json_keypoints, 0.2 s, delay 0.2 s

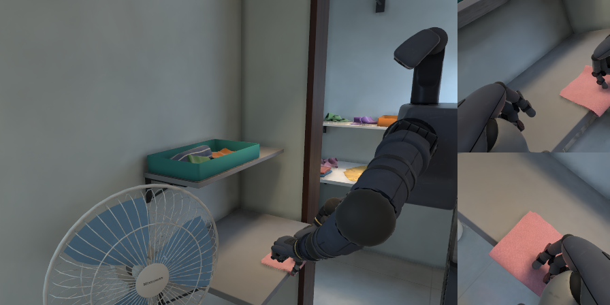R 374 19 784, -9 14 -99, 99 15 -7, 34, tips 15 13 124, 15 80 126, 6 43 74, -10 40 66, -21 39 60. L 363 221 872, 23 -30 -93, -87 37 -33, 33, tips 14 -14 125, 15 -80 125, 7 -44 74, -10 -40 66, -22 -39 59. Base. Camera 24 1109 1419, 51 -83 -21, -85 -52 0
{"right": {"points": [384.8, 1.6, 902.1, 347.5, 14.8, 785.7, 400.7, 22.8, 782.0], "thumb": [15.1, 13.0, 124.0], "index": [14.8, 80.4, 125.7], "middle": [6.4, 43.4, 73.8], "ring": [-9.9, 40.0, 65.9], "little": [-21.4, 39.3, 59.8]}, "left": {"points": [335.6, 256.8, 983.6, 340.3, 230.9, 863.6, 386.1, 211.3, 881.2], "thumb": [14.4, -13.8, 124.7], "index": [14.7, -79.7, 125.3], "middle": [6.5, -43.7, 73.8], "ring": [-9.8, -39.9, 66.3], "little": [-21.7, -39.4, 59.0]}, "base": [0.0, 0.0, 0.000]}

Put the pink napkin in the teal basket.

{"right": {"points": [356.7, 12.5, 897.4, 349.3, 19.2, 774.6, 403.4, 23.6, 784.0], "thumb": [15.1, 12.0, 125.0], "index": [14.8, 81.4, 125.7], "middle": [6.4, 43.4, 73.7], "ring": [-9.9, 39.9, 65.8], "little": [-21.2, 39.4, 59.9]}, "left": {"points": [335.4, 256.9, 983.6, 340.0, 231.0, 863.5, 386.1, 211.4, 881.3], "thumb": [14.5, -13.6, 124.7], "index": [14.8, -79.9, 125.3], "middle": [6.5, -43.6, 73.8], "little": [-21.5, -39.4, 59.1]}, "base": [-0.1, 0.0, 0.000]}
